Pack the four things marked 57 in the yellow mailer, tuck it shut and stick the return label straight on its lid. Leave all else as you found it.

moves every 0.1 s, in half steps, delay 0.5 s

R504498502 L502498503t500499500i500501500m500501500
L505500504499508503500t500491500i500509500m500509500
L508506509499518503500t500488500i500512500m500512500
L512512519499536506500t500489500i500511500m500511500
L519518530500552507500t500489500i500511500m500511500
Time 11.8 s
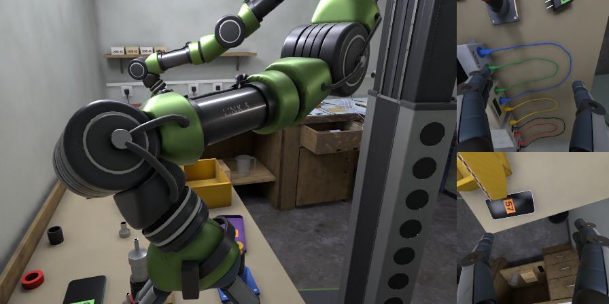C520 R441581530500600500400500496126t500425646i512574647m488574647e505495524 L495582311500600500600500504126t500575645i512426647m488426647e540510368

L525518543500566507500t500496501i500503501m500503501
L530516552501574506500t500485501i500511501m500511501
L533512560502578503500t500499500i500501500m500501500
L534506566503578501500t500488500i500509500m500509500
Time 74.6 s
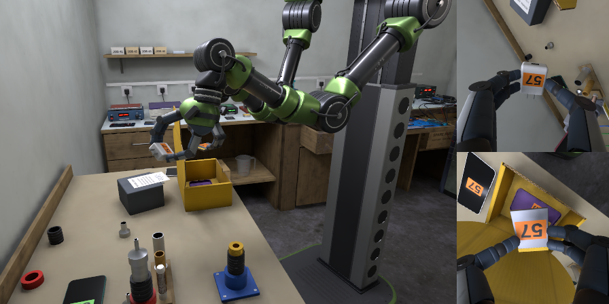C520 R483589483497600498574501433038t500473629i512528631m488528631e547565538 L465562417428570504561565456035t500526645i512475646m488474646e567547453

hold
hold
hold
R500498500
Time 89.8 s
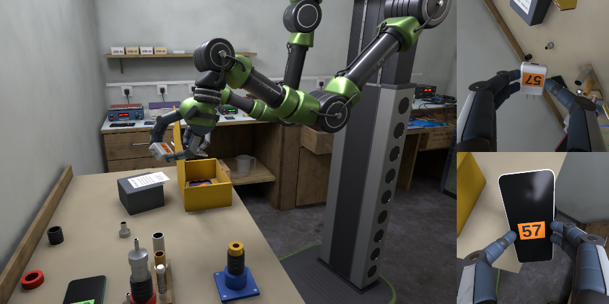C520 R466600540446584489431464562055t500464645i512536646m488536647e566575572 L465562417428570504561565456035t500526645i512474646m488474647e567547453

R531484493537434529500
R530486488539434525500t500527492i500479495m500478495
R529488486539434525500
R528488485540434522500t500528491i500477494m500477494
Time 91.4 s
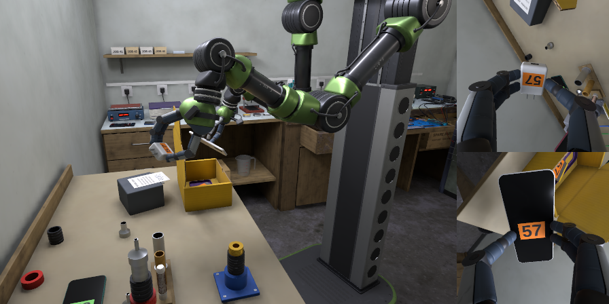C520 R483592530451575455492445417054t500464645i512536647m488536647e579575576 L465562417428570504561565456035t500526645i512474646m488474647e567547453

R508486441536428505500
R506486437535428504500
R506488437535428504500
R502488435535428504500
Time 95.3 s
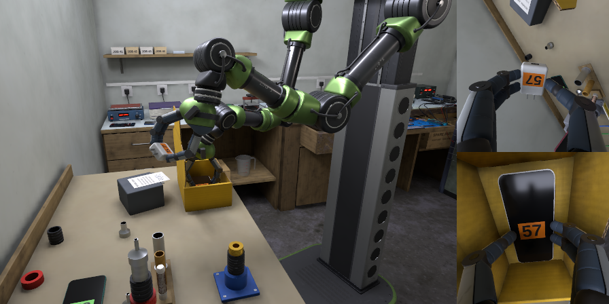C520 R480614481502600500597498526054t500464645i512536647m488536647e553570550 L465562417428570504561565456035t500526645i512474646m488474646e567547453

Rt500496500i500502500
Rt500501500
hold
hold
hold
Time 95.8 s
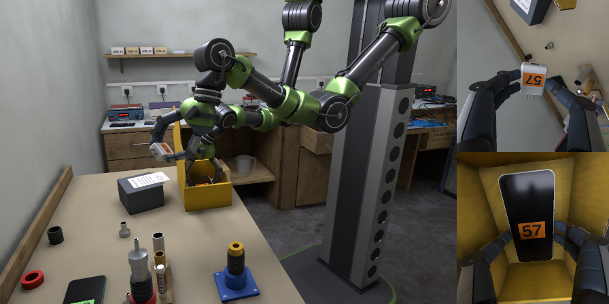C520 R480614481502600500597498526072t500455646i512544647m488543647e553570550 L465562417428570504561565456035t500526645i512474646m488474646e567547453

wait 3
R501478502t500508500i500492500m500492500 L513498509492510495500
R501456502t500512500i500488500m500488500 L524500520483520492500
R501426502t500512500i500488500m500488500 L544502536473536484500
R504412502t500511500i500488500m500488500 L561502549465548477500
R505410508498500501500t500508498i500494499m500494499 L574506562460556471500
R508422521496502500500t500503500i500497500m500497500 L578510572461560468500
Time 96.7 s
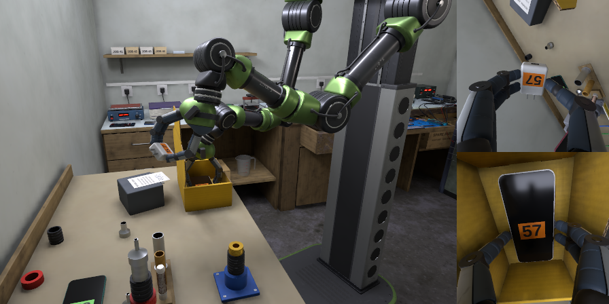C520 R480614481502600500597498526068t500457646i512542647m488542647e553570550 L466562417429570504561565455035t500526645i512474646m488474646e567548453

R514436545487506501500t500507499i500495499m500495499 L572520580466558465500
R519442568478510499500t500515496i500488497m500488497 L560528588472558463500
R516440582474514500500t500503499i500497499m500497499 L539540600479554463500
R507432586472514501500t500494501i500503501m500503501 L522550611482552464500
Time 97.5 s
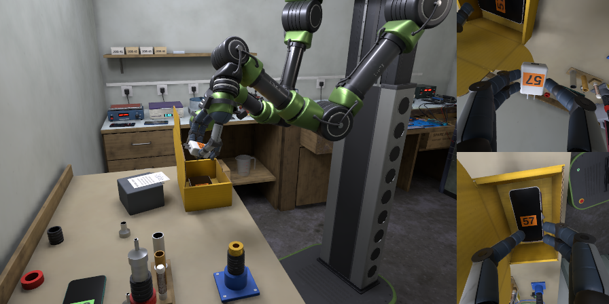C520 R483588492500599487598502520024t500480643i512521645m488521645e555572555 L486569441462592509529522407035t500526645i512474646m488474646e575557466

R444420568477514505500 L485566618484546475500
R440438559477512505500 L483562612486544478500
R435464548479510504500 L486548591489538483500
R431486536478510502500 L489534566494530487500
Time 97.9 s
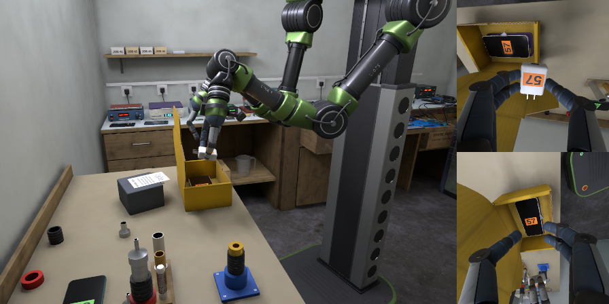C520 R479575504498596473599505512036t500473645i512526646m488526646e556573561 L486579459481598509508510401035t500526645i512474646m488474646e574557475

R421512528476508496500 L495518536
R415530523474504488500
R425536519476502484500 Lm500510497
R443530515480500487500
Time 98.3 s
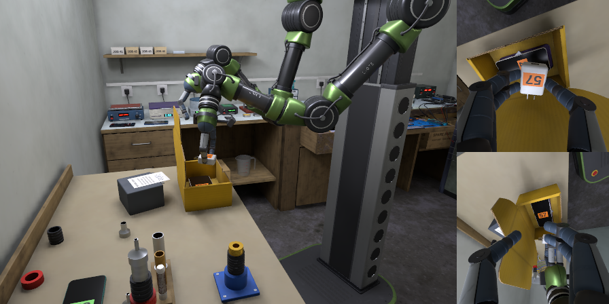C520 R467563516493591459600509503036t500473645i512526646m488526647e550572563 L483591479498600502480502402035t500526645i512474646m488474646e572555484

R469518507487500491500
R488508503
hold
hold
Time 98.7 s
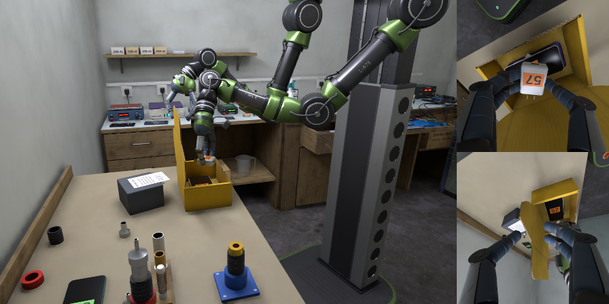C520 R455567519496585447600504499036t500473645i512526646m488526647e543570565 L483592482501600502475502403035t500526645i512474646m488474646e571554486

hold
hold
hold
hold
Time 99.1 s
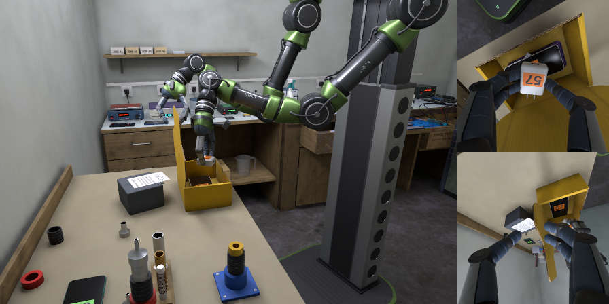C520 R451570520500582443600500499036t500473645i512526646m488526647e541569566 L483592482501600502475502403035t500526645i512474646m488474646e571554486

R505498497
hold
hold
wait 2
L492516498
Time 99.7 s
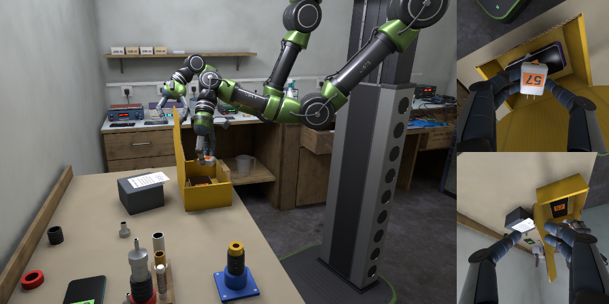C520 R451570520500582443600500499036t500473645i512526646m488526647e541569566 L483592482501600502476502403035t500526645i512474646m488474646e571554486

L485538498
L479566497500502500500
L482582497
L489580497
L496566498
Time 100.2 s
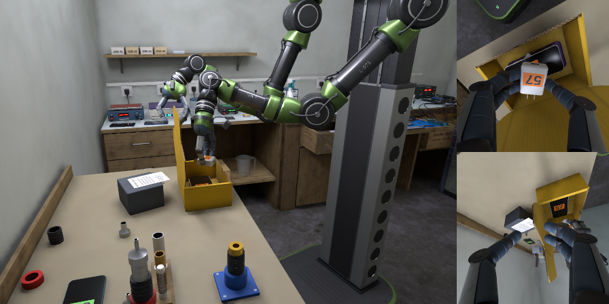C520 R451570520500582443600500499036t500473645i512526646m488526647e541569566 L482594482501600502476502403035t500526645i512474646m488474646e571554486

L500546500
L503530501
L503516501
hold
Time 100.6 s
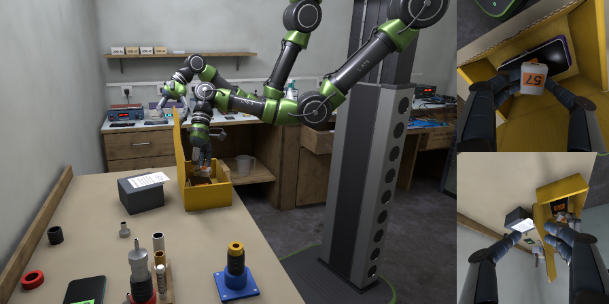C520 R451570520500582443600500499036t500473645i512526646m488526647e541569566 L479607482501600502475502403035t500526645i512474646m488474646e569553486

hold
hold
Lt500494499i500505499m500505499
Lt500499500i500501500m500501500
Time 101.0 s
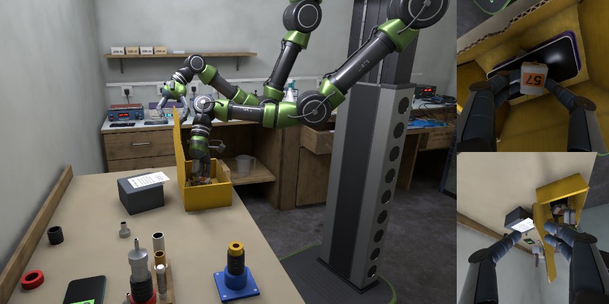C520 R451570520500582443600500499036t500473645i512526646m488526647e541569566 L478612482501600502475502403035t500526645i512474646m488474646e568552486

Lt500501500i500498500m500499500
Lt500503500i500497500m500497500
Lt500504500i500496500m500496500
Lt500505500i500495500m500495500
Lm500497500
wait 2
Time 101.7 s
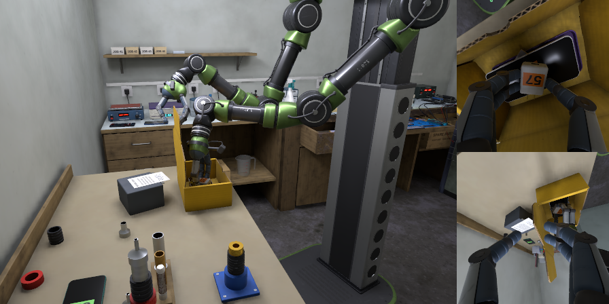C520 R451570520500582443600500499036t500473645i512526646m488526647e541569566 L478612482501600502475502403038t500528646i512473647m488472646e568552486

hold
hold
hold
hold
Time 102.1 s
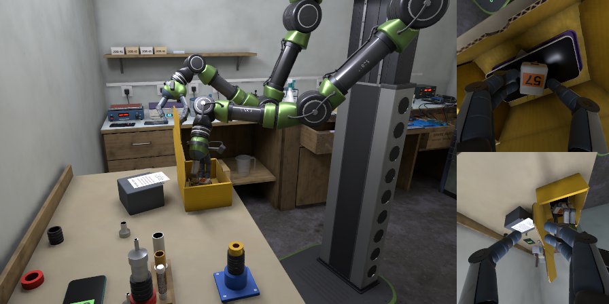C520 R451570520500582443600500499036t500473645i512526646m488526647e541569566 L479612482501600502475502403048t500533646i512468647m488468646e569553486

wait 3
L503480498t500509500i500492500m500491500
L503458498t500517500i500483500m500483500
L502428499t500519500i500481500m500481500
L503412501502496503500
L504414502507484512500m500493500
L505430504514468522500
L507450503522454531500
L507464503525446536500
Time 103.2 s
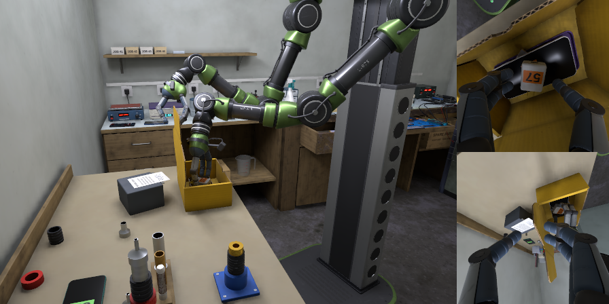C520 R451570520500582443600500499036t500473645i512526646m488526647e541569566 L479607482501600502475502403077t500548646i512454647m488454647e569553486

L507468500529442539500
L507470500529440539500
L509466499528440537500
L510464496530440536500
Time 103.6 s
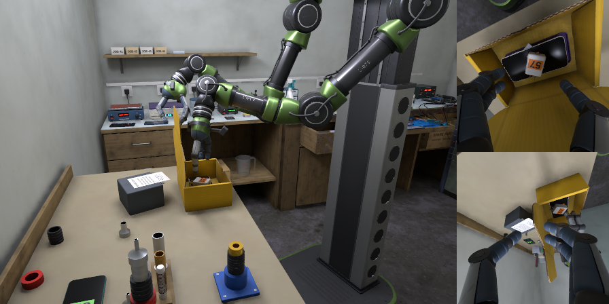C520 R451570520500582443600500499036t500473645i512526646m488526647e541569566 L478594483489599508489506401089t500554646i512447647m488447647e571555485

L508458497530442536500
L507454496532440536500
L502446499532440536500
L500442500534440535500
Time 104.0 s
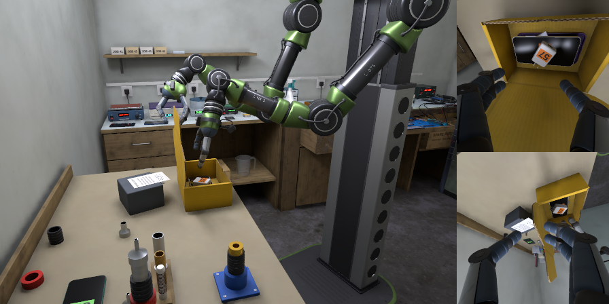C520 R451570520500582443600500499036t500473645i512526646m488526647e541569566 L479588483460590515523526406089t500554646i512447647m488447647e578560483

L497440502533442534500
L494440501533442534500
L493442500533442534500
L493444497535440533500
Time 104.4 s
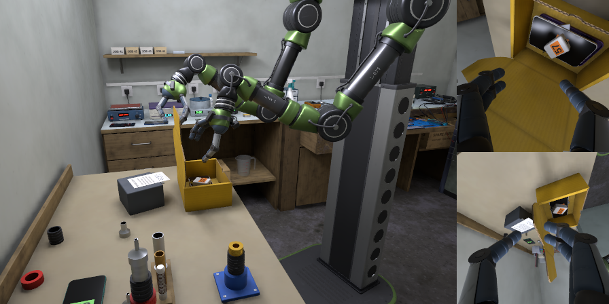C520 R451570520500582443600500499036t500473645i512526646m488526647e541569566 L479581483439578514543547423089t500554646i512447647m488447647e584564482

L492444495536440532500
L491446494540442529500
L486450490539444525500
L484456486539448520500
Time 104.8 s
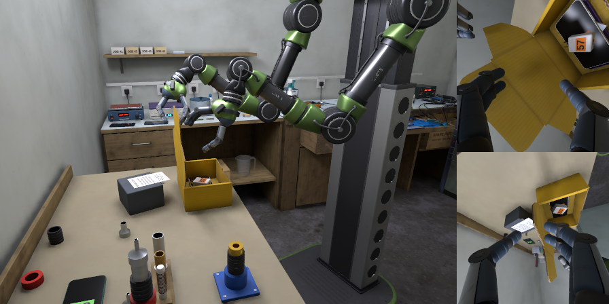C520 R451570520500582443600500499036t500473645i512526646m488526647e541569566 L477571483422563503554569451089t500554646i512447647m488447647e587565482

L483464487533458515500
L485476488524470508500
L490484492515484505500
hold
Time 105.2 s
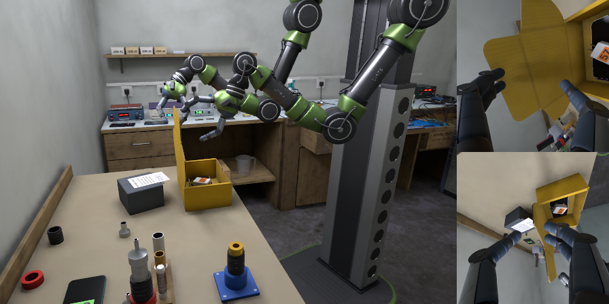C520 R451570520500582443600500499036t500473645i512526646m488526647e541569566 L475562481414549487551585487089t500554646i512447647m488447647e587565483

hold
hold
L487510494
L472522489500498500500
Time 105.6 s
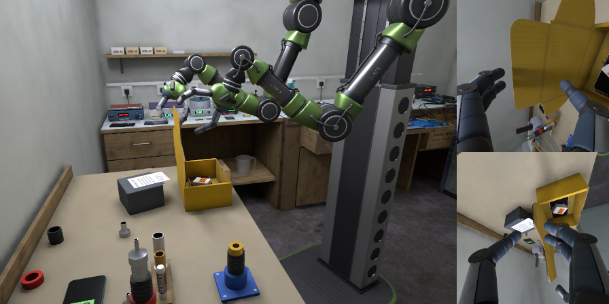C520 R451570520500582443600500499036t500473645i512526646m488526647e541569566 L472557479415547476546588512089t500554646i512447647m488447647e583563483

L465534486
L475536490
L499532498
L522524505499500503500
L542516511497500507500
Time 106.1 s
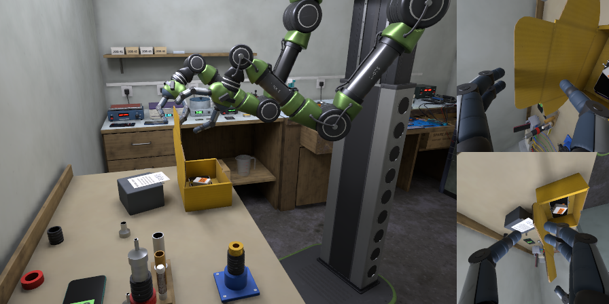C520 R451570520500582443600500499036t500473645i512526646m488526647e541569566 L470558479415547476545588513089t500554646i512447647m488447647e582562482

L551512513497500511500
L551514513496500517500
L546516513493500523500
L539520509490500530500
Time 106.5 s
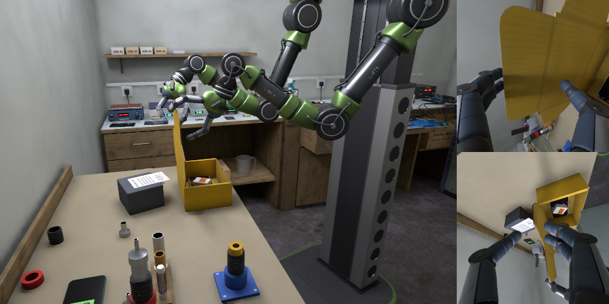C520 R451570520500582443600500499036t500473645i512526646m488526647e541569566 L466563477415547476545588513090t500554646i512447647m488447647e583563482

L530522507488500538500
L519524504489500535500m500502500
L514524503492500529500i500502500
L508524502494500520500m500504501
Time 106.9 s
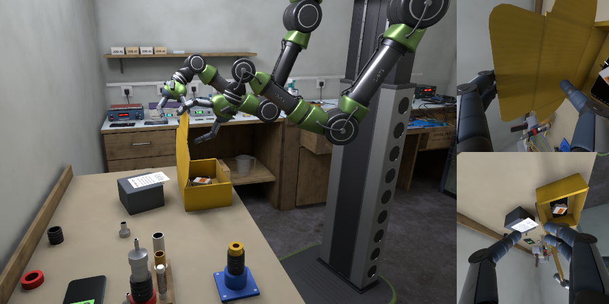C520 R451570520500582443600500499036t500473645i512526646m488526647e541569566 L475566480411539475537592511091t500554646i512446647m488446646e594568482

L508528502497500514500i500504501
L511534503497500511500i500505501m500506501
L514540503498500508500i500507501m500508501
L514550503497500507500i500510502m500511502
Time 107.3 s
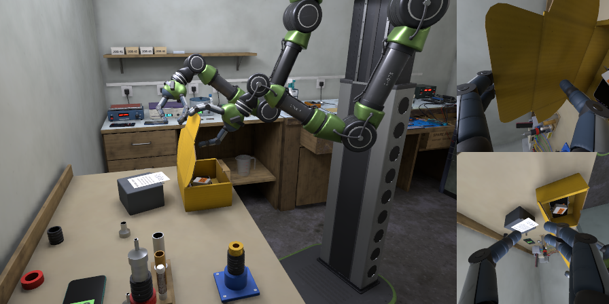C520 R451570520500582443600500499036t500473645i512526646m488526647e541569566 L478569481406519473518598505093t500554646i512444646m488444646e607572482

L510560501i500513502m500513502
L507564500i500514502m500514502
R500498500 L504562500i500511501m500511501
L504558500501500494500m500509501
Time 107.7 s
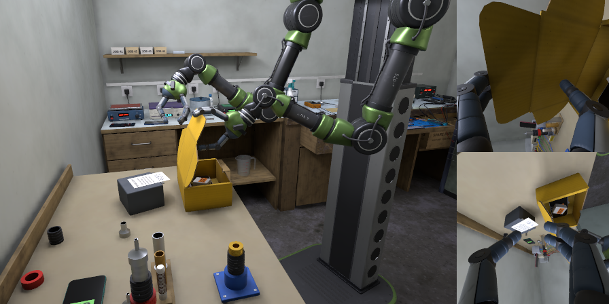C520 R451570520500582443600500499036t500473645i512526646m488526647e541569566 L480572482404510472509599504097t500554646i512440645m488439645e613574481

L504556500503500489500
L502546499507500477500
L500536500511500465500
L499528498511500460500i500505500m500506500
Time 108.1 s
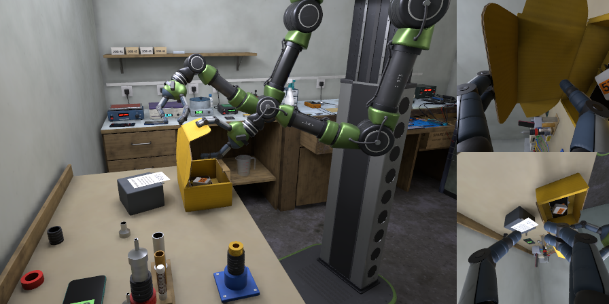C520 R451570519500582443600500499036t500473645i512526646m488526647e541569566 L481580482404508472508600503090t500554646i512447647m488447647e617574480

L500520500509500466500m500505500
L502508499505500485500
L503492501499500506500i500502501m500503500
L507474500493500523500m500502500
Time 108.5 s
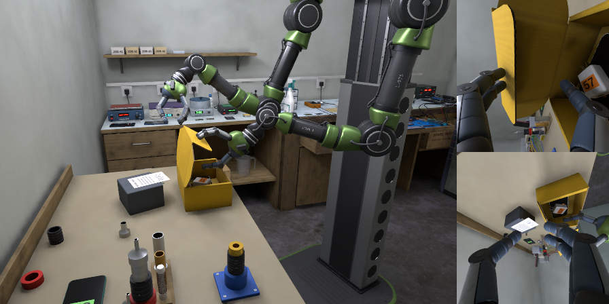C520 R451570520500582443600500499036t500473645i512526646m488526647e541569566 L482589482406518472517598505088t500554646i512449647m488449647e615574480

L511458503490500532500i500500501m500500501
L519438504491500531500m500499500
L530430507493500526500i500499500m500499500
L547430511i500499500m500498500
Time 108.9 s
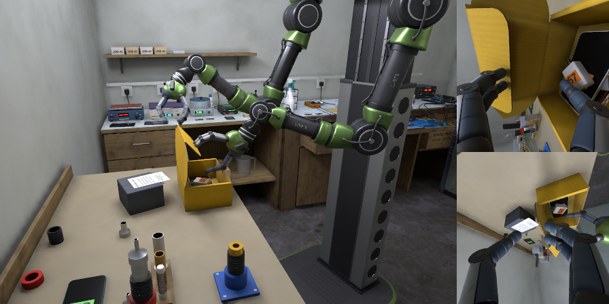C520 R451570520500582443600500499036t500473645i512526646m488526647e541569566 L482592482409531473530595509086t500554646i512451647m488451647e612574481

L560442517498500508500i500498499m500497500
L560456517i500497499
L548470512
L529482508
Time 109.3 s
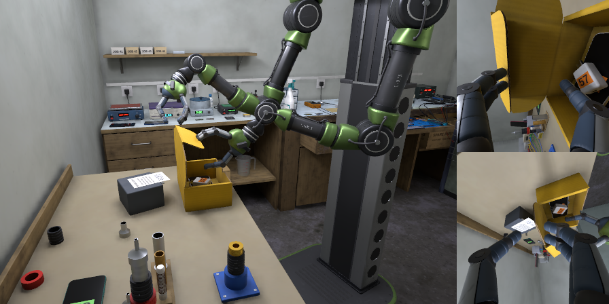C520 R451570520500582443600500499036t500473645i512526646m488526647e541569566 L484582483405512472512599504087t500554646i512450648m488450647e618575480

hold
hold
hold
hold
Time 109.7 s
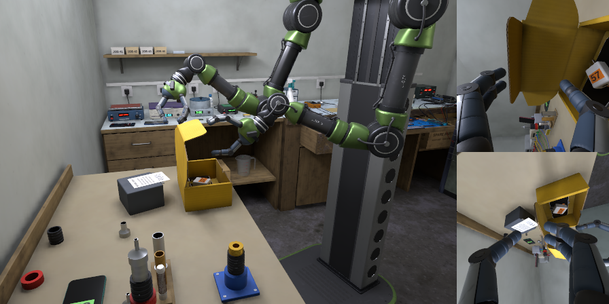C520 R451570520500582443600500499036t500473645i512526646m488526647e541569566 L493574485404509472508600503089t500554646i512448647m488448647e625575479

L504498491492510498500t500496500i500504500m500503500
L503496482482520497500t500488500i500512500m500511500
L502492466469536496500i500512500
L500486455460546492500t500488500i500512500m500511500
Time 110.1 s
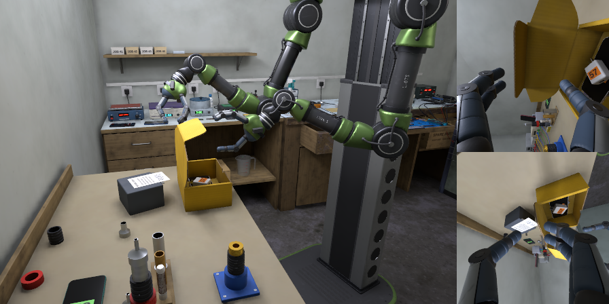C520 R451570520500582443600500499036t500473645i512526646m488526647e541569566 L495573486404509472508600503089t500554646i512447647m488448647e626575479

L498484444451554490500t500488500i500512500m500511500
L498480440447556491500t500488500i500512500m500512500
L495480435444556490500t500489500i500511500m500512500
L491476430443556491500t500497499i500502499m500503499
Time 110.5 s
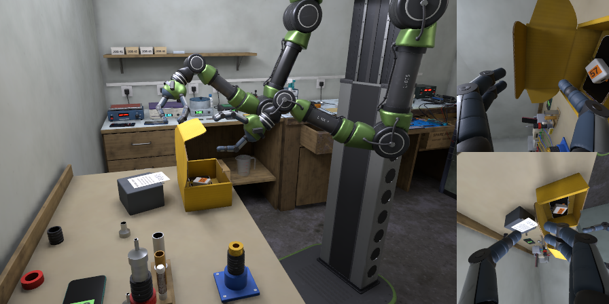C520 R451570520500582443600500499036t500473645i512526646m488526647e541569566 L495573484403508478509599496076t500547646i512454647m488454647e628575478

L490476424443556491500t500492498i500506499m500506498
L489476422441558492500t500498500i500502500m500502500
L489476419441556492500t500493499i500505499m500506499
L489476419441556492500t500501501i500501501m500501501
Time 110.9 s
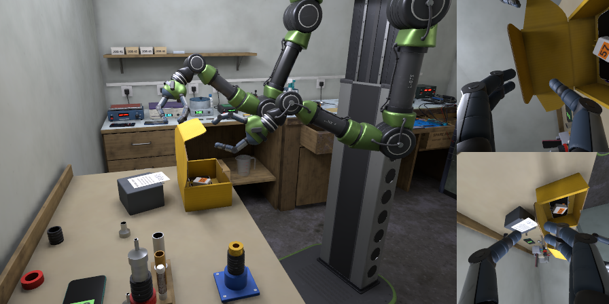C520 R451570519500582443600500499036t500473645i512526646m488526647e541569566 L494570474401512510508592462045t500531646i512470647m488469647e629575478

L491478421442556494500
L490480424441556497500
L490486431440556498500
L488492439441556499500
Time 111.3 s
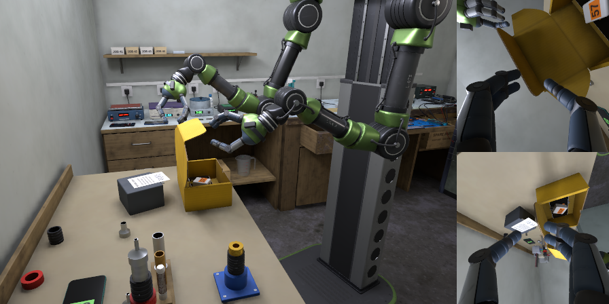C520 R451570520500582443600500499036t500473645i512526646m488526647e541569566 L491566462410525536494574433035t500526645i512474646m488473646e619575475

L483498447441556499500
L477504453442556501500
L471508457442556501500
L465514463442556501500
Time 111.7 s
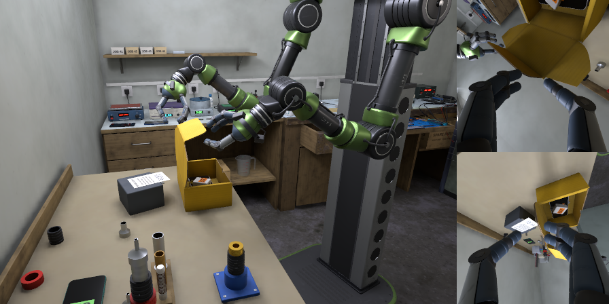C520 R451570519500582443600500499036t500473645i512526646m488526647e541569566 L490564450423540550473552419036t500527646i512474647m488473647e606572467

L460516466444556502500
L459518472449554501500
L465514477458544500500
L474510485469532500500
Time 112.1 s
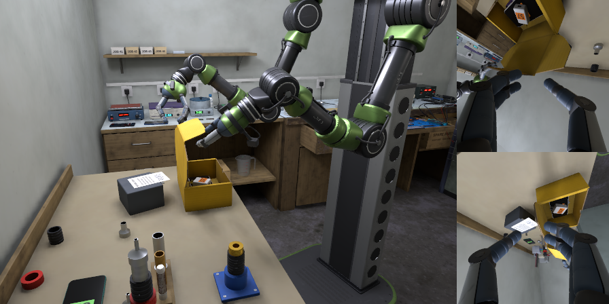C520 R451570519500582443600500499036t500473645i512526646m488526647e541569566 L486564441444561556442520421036t500527646i512474647m488473647e595567459

L487506491484518501500
hold
hold
hold
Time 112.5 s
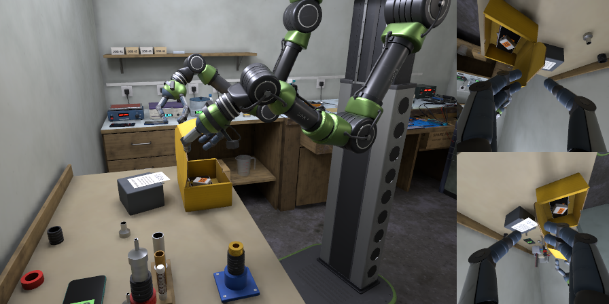C520 R451570519500582443600500499036t500473645i512526646m488526647e541569566 L480567436459576551422500438036t500527646i512474647m488473647e585561454

hold
Rt500504500i500495500m500495500 Lt500495500i500506500m500506500
hold
Rt500504500i500495500m500495500 Lt500495500i500506500m500506500
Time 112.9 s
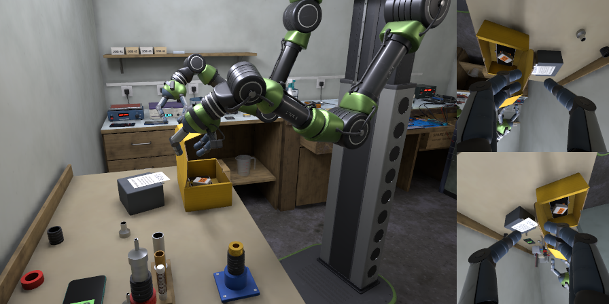C520 R451570519500582443600500499036t500473645i512526646m488526647e541569566 L477569434465580548415494447036t500527646i512474647m488473647e583559453

Rt500504500i500495500m500495500 Lt500495500i500506500m500506500
Rt500504500i500495500m500495500 Lt500495500i500506500m500506500
Rt500504500i500495500m500495500 Lt500495500i500506500m500506500
Rt500504500i500495500m500495500 L503498501t500495500i500506500m500506500
Rt500504500i500495500m500495500 Lt500495500i500506500m500506500
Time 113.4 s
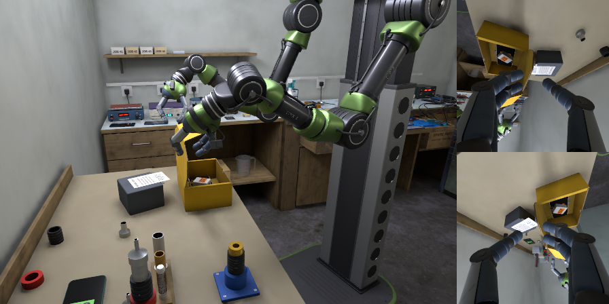C520 R451570519500582443600500499028t500476645i512521646m488522647e541569566 L477569434464580548415494447026t500522646i512479647m488479647e583559453

Rt500504500i500495500m500495500 Lt500495500i500506500m500506500
Rt500504500i500495500m500495500 Lt500495500i500506500m500506500
Rt500504501i500495500m500495500 Lt500495500i500506500m500506500
Rt500504501i500495500m500495500 Lt500495500i500505499m500505499
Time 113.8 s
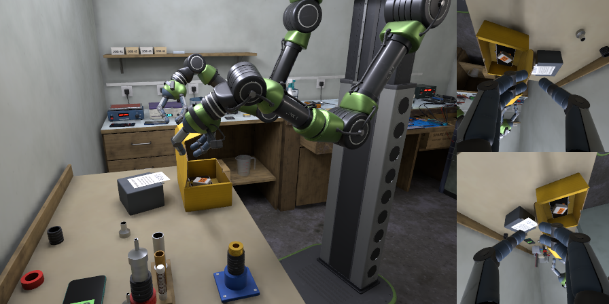C520 R451570519500582443600500499018t500481645i512516646m488516647e541569566 L477569434464580548415494447013t500516646i512486647m488486647e583559453

Rt500504500i500495500m500495500 Li500502499m500502499
Rt500506500i500495500m500495500 Lt500496498i500504498m500504498
Rt500506500 Lt500493496i500507497m500507497
Rt500503500i500499500m500499500 Lt500489494i500510496m500510496
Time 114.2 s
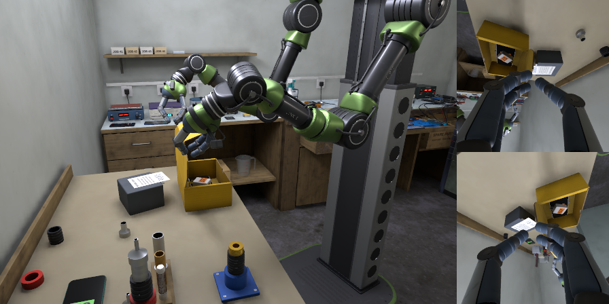C520 R451570519500582443600500499008t500485645i512511647m488511647e541569566 L477569434464580548415494447002t500511646i512492647m488492647e583559453

Rt500504498i500496498m500496498 Lt500492496i500507497m500507497
Rt500506497i500494498m500494498 Lt500499500i500501500m500501500
Rt500512494i500490496m500490496 Lt500500501
Rt500506497i500495498m500495498
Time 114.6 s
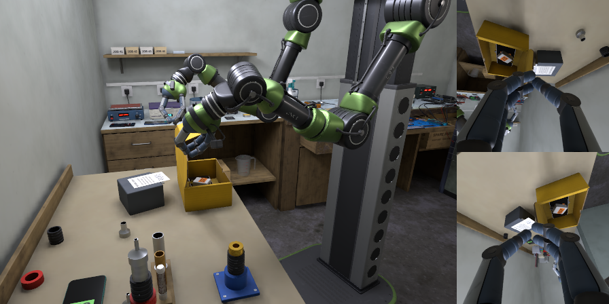C520 R451570519500582443600500499000t500491646i512505647m488505647e541569566 L477569434464580548415494447000t500506645i512496646m488496646e583559453

Rt500501500i500499500m500500499
Lt500498499
Rm500499500
Ri500499499
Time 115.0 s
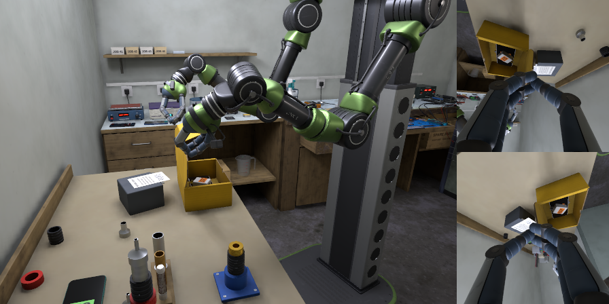C520 R451570519500582443600500499000t500495645i512502646m488503646e541569566 L477569434464580548415494447000t500506645i512497646m488497646e583559453

Rt500501499
Rm500499499
hold
Rt500502499m500498499
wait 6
R507504496499500503500 L499506506
R514512489497500507500 L494518513499498498500
R519524481496500509500 L490532522501498497500
R517534475498500508500 L489540528
R514542470 L489544531501500497500
R510546468 L490546532
